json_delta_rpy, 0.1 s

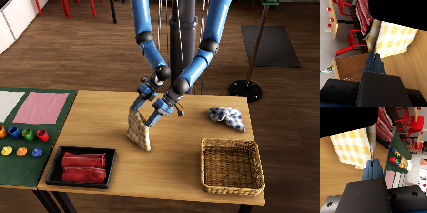R 540 -158 173, 58 -56 -59, 43 -40 81, 4. L 630 -64 173, 59 -56 -59, -43 40 -81, 2. Base. Camera 1449 165 1156, -68 -15 -72, -18 98 -3

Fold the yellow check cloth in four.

{"right": {"grip": 0.00}, "left": {"grip": 0.06}}
